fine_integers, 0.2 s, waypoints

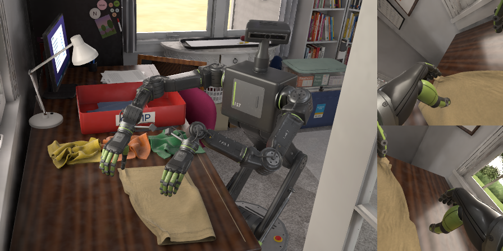R 708 -151 118, 22 7 -97, 91 33 23, 69, tips 15 6 125, 21 88 126, 4 90 125, -13 92 122, -28 92 108. L 641 67 116, 22 4 -97, -94 -24 -23, 68, tips 15 -7 125, 21 -90 126, 4 -92 125, -12 -93 122, -28 -94 107. Base. Camera 1470 871 956, -67 -59 -45, -68 73 5
70772,-15056,11814,17150,24463,2725,6859,1549,576,12519,2082,8848,12576,413,9023,12537,-1254,9245,12169,-2759,9241,10806,64113,6681,11625,-23392,18226,-2304,6826,1505,-744,12532,2055,-8961,12593,407,-9180,12513,-1238,-9280,12163,-2793,-9403,10746,0,0,0

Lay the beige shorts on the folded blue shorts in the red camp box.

70098,-13600,11337,15639,25975,2346,5980,1500,855,12457,2085,8820,12573,411,8872,12537,-1258,9224,12171,-2798,9408,10707,61256,6174,11084,-24579,17110,-1628,6686,1511,-418,12475,2056,-9071,12539,405,-9114,12513,-1241,-9260,12165,-2791,-9471,10754,10,20,-1
